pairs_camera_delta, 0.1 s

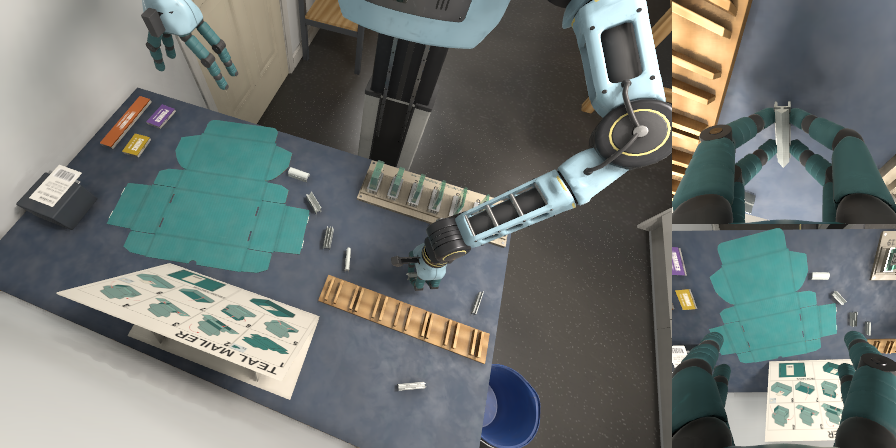R -260 -291 602, -2 43 90, 94 32 -14, 112, tips 19 -66 131, 19 66 131, -19 66 131, -19 -66 131. L 210 127 821, -2 44 90, -7 -90 44, 8, tips 19 11 130, 19 -14 130, -19 -13 131, -19 12 131. Base. Camera 830, 2 -43 -90

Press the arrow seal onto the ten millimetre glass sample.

R: position x=+0 y=+0 z=+0 rotation rx=+0.0 ry=-0.1 rz=+0.0 index index_x=+0 index_y=+0 index_z=+0 middle middle_x=+0 middle_y=+0 middle_z=+0 | L: position x=+10 y=-36 z=-8 rotation rx=+0.4 ry=-3.8 rz=-7.0 grip=-8 thumb thumb_x=+0 thumb_y=-24 thumb_z=-15 index index_x=+0 index_y=+38 index_z=-26 middle middle_x=+0 middle_y=+39 middle_z=-29 ring ring_x=+0 ring_y=-38 ring_z=-27 | base forward=+0 left=+0 turn_left=+0.0
